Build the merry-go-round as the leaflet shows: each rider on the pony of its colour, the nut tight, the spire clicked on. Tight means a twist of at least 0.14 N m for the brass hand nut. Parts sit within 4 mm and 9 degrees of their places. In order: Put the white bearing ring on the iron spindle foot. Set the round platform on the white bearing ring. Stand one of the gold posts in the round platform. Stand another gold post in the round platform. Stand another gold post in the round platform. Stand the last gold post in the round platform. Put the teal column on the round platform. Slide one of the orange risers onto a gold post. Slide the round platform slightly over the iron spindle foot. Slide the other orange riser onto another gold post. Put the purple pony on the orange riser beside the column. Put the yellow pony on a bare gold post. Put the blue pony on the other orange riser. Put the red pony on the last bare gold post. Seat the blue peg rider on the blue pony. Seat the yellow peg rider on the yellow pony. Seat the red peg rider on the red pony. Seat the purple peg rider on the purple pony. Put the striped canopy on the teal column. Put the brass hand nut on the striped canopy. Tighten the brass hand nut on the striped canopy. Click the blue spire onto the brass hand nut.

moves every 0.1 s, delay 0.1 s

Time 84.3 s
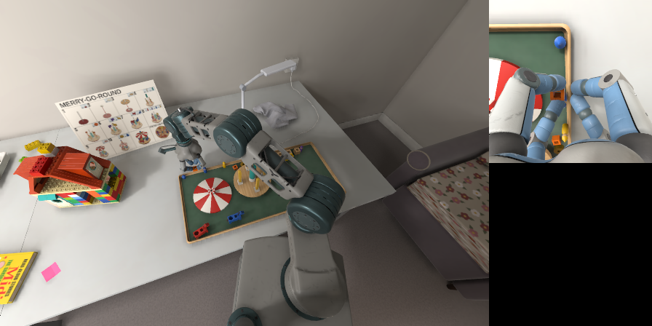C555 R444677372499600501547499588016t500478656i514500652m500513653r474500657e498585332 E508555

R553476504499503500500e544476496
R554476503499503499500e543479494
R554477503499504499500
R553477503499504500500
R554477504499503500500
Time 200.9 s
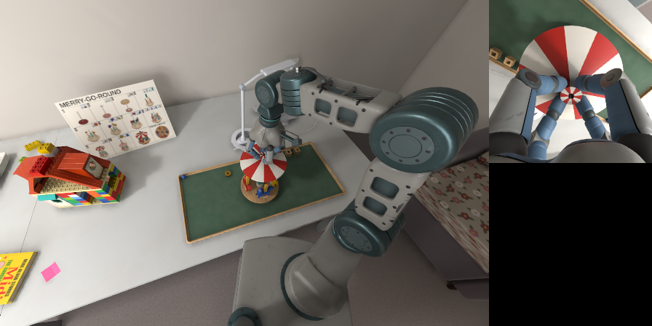C555 R518633350500600500401500488023t500480656i521500657m500522657r479500657e563550297 E508555

R499500500
R499502500
R499504501500501499500
R499505501
R500505500500500500500
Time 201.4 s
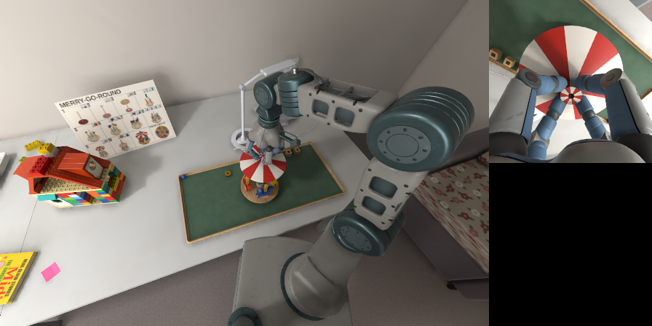C555 R518635350501600500401501489023t500480656i521500657m500522657r479500657e563550298 E508555

R500505499
R500504500
R500502500
hold
Ri476501487m500474485r525501486
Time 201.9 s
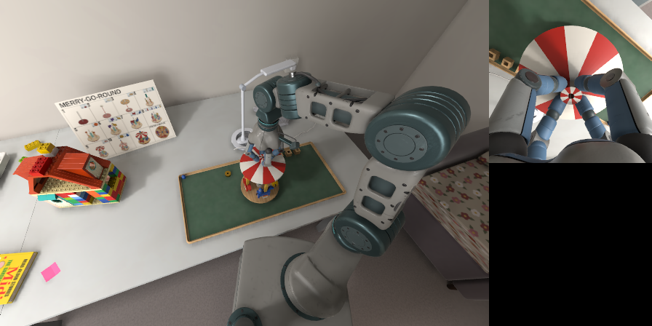C555 R518637350501600500401501488023t500480656i521500657m500522657r479500657e562550299 E508555

Ri476501487r525501486
R500502500i476501487r525501486
R500513500i476501487r525501486
R500523500i476501487r525501486e497506506
R500528500499500501500i476501487r525501486e496507508
R501526500i476501487r525501486e496505507
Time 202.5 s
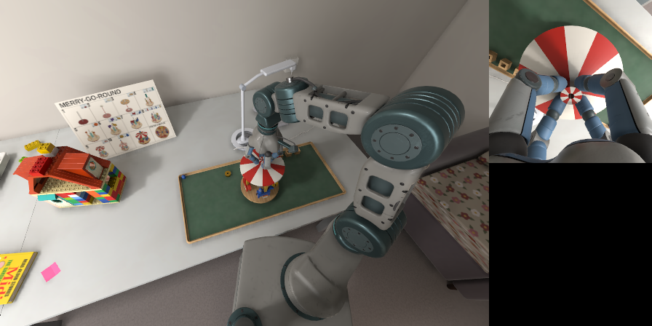C555 R518644350501600499401500488023t500480656i521500657m500522657r479500657e561552301 E508555

R500520500i476502487r525502486e496503506
R500512500i476502487r525502486e498502503
R500504500i476502487r525502486e500501501
Rt500514493i475502486r525502486e500500500
Ri476502486r525502486
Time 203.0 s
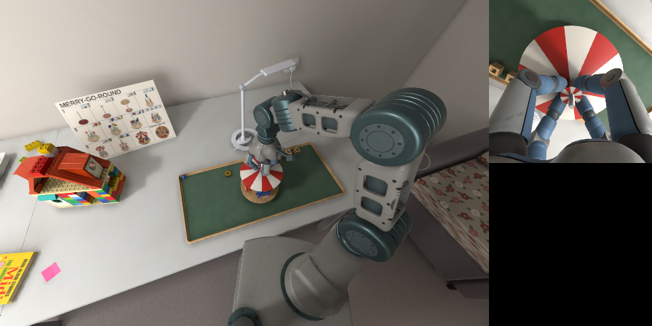C555 R518652350500600499401499488023t500480656i521500657m500522657r479500657e560553303 E508555

Ri476502487r525502486
R500500500t500510495i482501491m500481490r518501491
Rt500503499i495500498m500494498r505500498
Rt500499500i501500500m500501500r499500500
Rt500497500i503500500m500503500r497500500
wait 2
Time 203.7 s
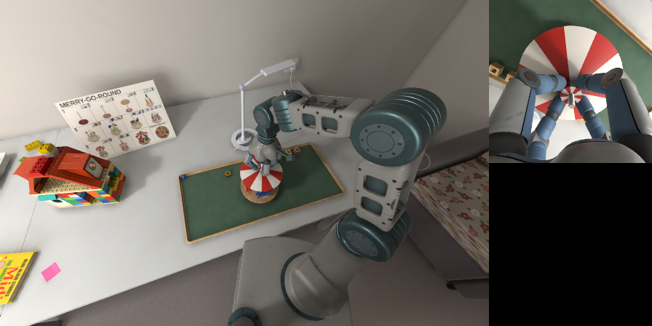C555 R518652351500600499401499488028t500477657i524500657m500525657r476500657e559553303 E508555

R500498500
R500487500m500499500
R498474501500498500500
R491464504500493500500t500499500m500500501r499500500
R483466508500488500500t500498500i501500500m500501500
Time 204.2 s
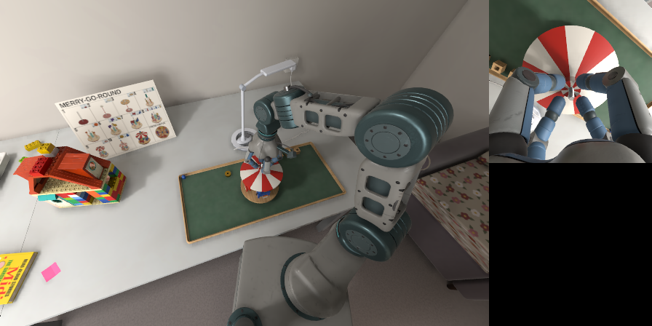C555 R517644351499600499401499486029t500477657i524500657m500525657r476500657e561552301 E508555

R473487513500482500500t500498500m500501500
R467509516500477500500t500498501i501500501
R465523517501476500500t500499501
R466528516501477500500r499500500
R466530516501477500500
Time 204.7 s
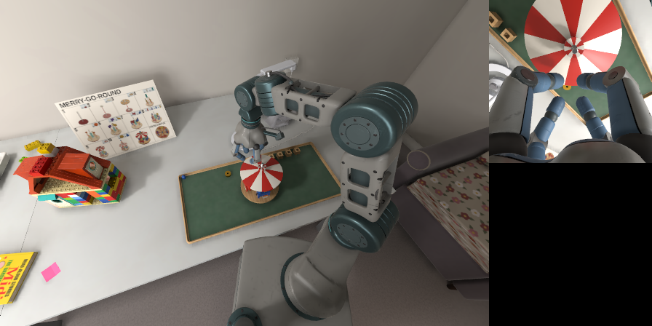C555 R502644358500600499413499450032t500474657i526500658m500526657r475500657e548556311 E508555

R466531516501477500500e469521522
R467530516501477500500e470524521
R468531515501477501500e472522519
R471537514501478501500
R477542511501480501500
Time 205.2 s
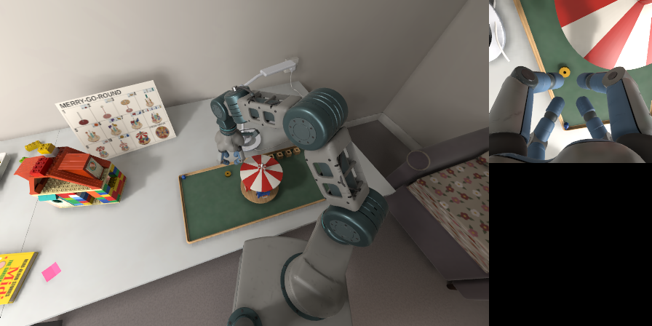C555 R485659366501600499439500421032t500474658i526500658m500526657r474500657e534566321 E508555

R487546506501484501500
R497547501501489501500
R504539499501495501500
R506527497501498501500
R505513497
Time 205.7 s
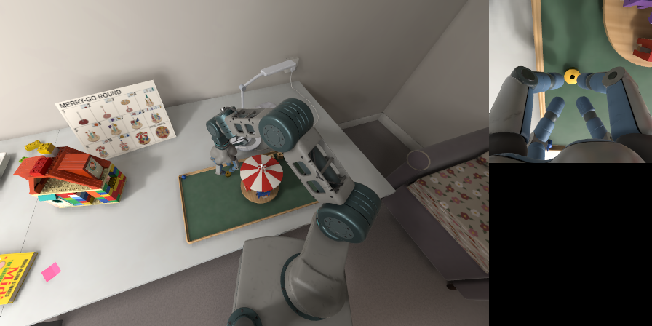C555 R480684368500600499461499408032t500474658i526500658m500526657r474500657e524578329 E508555

R502504499
hold
hold
R500506500
R500512500501501500500
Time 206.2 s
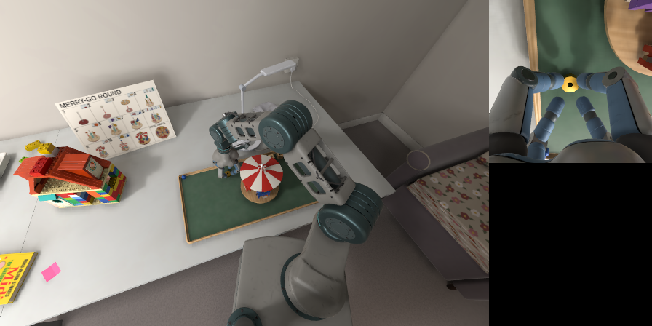C555 R481687368500600500461500408032t500474658i526500658m500526657r474500657e524579329 E508555

R501514501
R501512501
R500507500
hold
R500501500500500500500
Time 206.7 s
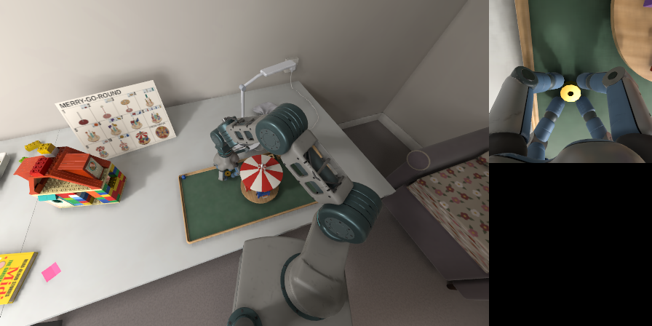C555 R481692368500600501461501408032t500474658i526500658m500526657r474500657e523582330 E508555

R500501500
Rt500505500i495500500m500495500r504500500
hold
Rt500505500i495500500
Rt500501500i494500499m500501500r501500500
Rt500503498i494500497m500495497r504500498
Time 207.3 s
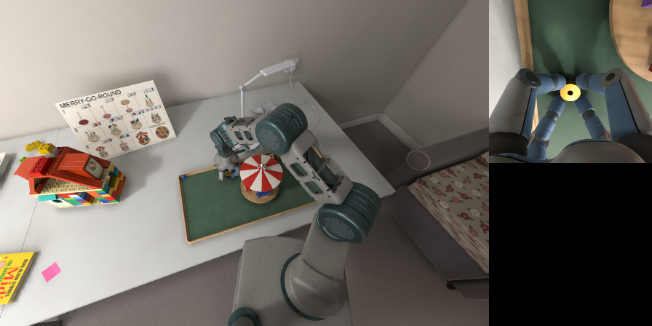C555 R481692368500600500461500408027t500478658i524500658m500523658r476500657e522582330 E508555

Rt500506497i489500495m500490495r509500496
R499499501t500509496i488500494m500486494r512500495
R496488503
R492475504
R489461505
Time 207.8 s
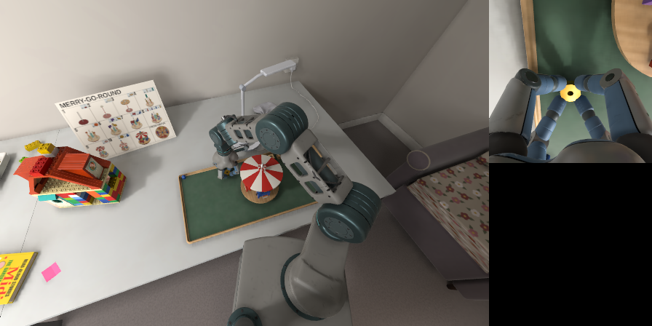C555 R480688369500600501461500408024t500479657i521500657m500522657r478500657e523581330 E508555

R490451505e505483493
R500446500500499499500e512479488
R513447494500497499500e520475484
R526454487500496500500e529472480
R536461483500496500500e535474477
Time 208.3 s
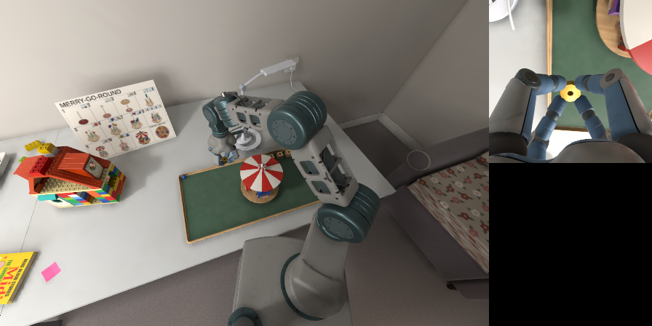C555 R482659367500600502464501407024t500479657i521500657m500522657r478500657e532566322 E508555

R542465480499495500500e539476475
R544468479499495500500e541477472
R544469478499495499500e539480471
R544469478499495499500
R544471479499495499500
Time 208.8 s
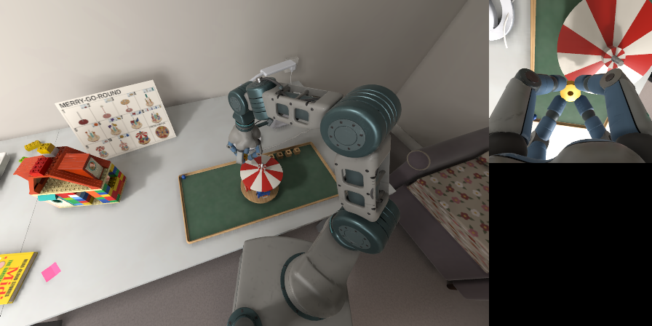C555 R505642356500600502472501404024t500479657i521500657m500522657r478500657e554555306 E508555

R541477481499496499500
R527495486499497500500
R513512493
R504513498
hold
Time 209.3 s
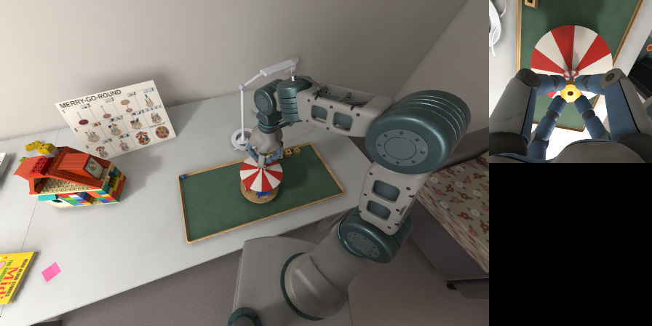C555 R518640350499600501477501403024t500479657i521500657m500522657r478500657e563551298 E508555

R501500500
hold
hold
Rt500507497i490501496m499487495r511501495
R499501500i490501496m499487495r511501495
